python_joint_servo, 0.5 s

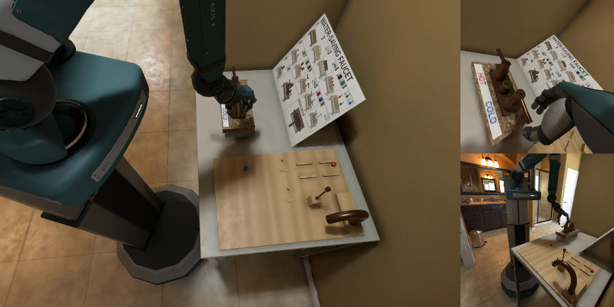R joints -49 48 132 -37 0, 326 334 170, 0 0 -100, 66 75 0, 36, tips 15 21 124, 24 72 125, 7 72 125. Torso joints 891. Base. Camera 408 -139 772, -10 46 -88, 97 26 2
arm.servo_j([-0.862, 0.841, 2.305, -0.649, 0.008])
arm.gripper.move(0.036)
arm.move_thumb(0.015, 0.021, 0.124)
arm.move_index(0.024, 0.072, 0.125)
arm.move_middle(0.007, 0.072, 0.125)
torso.move(0.891)
base.move(0.000, 0.000, 0.000)

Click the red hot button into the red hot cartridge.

arm.gripper.move(0.069)
arm.move_thumb(0.015, -0.012, 0.123)
arm.move_index(0.017, 0.106, 0.124)
arm.move_middle(0.006, 0.043, 0.080)
